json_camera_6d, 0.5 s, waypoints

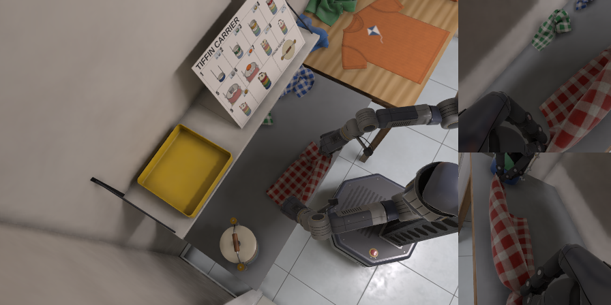R 403 3 1390, 12 33 94, -95 30 1, 0, tips 15 40 125, 25 48 125, 7 52 126, -10 43 56, -22 42 51. L 254 220 1333, 12 33 94, 65 68 -33, 0, tips 14 -42 124, 22 -49 125, 8 -51 125, -10 -43 56, -22 -42 51. Base. Camera 1484, -13 -34 -93
{"right": {"position": [0.403, 0.003, 1.390], "rotation": [0.277, 0.894, -0.351, -0.954, 0.301, 0.013], "gripper": 0.000, "thumb": [0.015, 0.040, 0.125], "index": [0.025, 0.048, 0.125], "middle": [0.007, 0.052, 0.126], "ring": [-0.010, 0.043, 0.056], "little": [-0.022, 0.042, 0.051]}, "left": {"position": [0.254, 0.220, 1.333], "rotation": [0.748, -0.650, 0.133, 0.652, 0.683, -0.328], "gripper": 0.000, "thumb": [0.014, -0.042, 0.124], "index": [0.022, -0.049, 0.125], "middle": [0.008, -0.051, 0.125], "ring": [-0.010, -0.043, 0.056], "little": [-0.022, -0.042, 0.051]}, "base": [0.000, 0.000, 0.000]}

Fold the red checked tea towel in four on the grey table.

{"right": {"position": [0.444, 0.038, 1.415], "rotation": [0.276, 0.893, -0.355, -0.953, 0.303, 0.021], "gripper": 0.000, "thumb": [0.018, 0.065, 0.115], "index": [0.020, 0.037, 0.121], "middle": [0.005, 0.040, 0.120], "ring": [-0.010, 0.042, 0.056], "little": [-0.021, 0.042, 0.051]}, "left": {"position": [0.295, 0.254, 1.358], "rotation": [0.748, -0.650, 0.132, 0.651, 0.682, -0.332], "gripper": 0.000, "thumb": [0.017, -0.062, 0.115], "index": [0.020, -0.039, 0.121], "middle": [0.005, -0.041, 0.120], "ring": [-0.010, -0.043, 0.056], "little": [-0.021, -0.041, 0.051]}, "base": [0.000, 0.000, 0.000]}
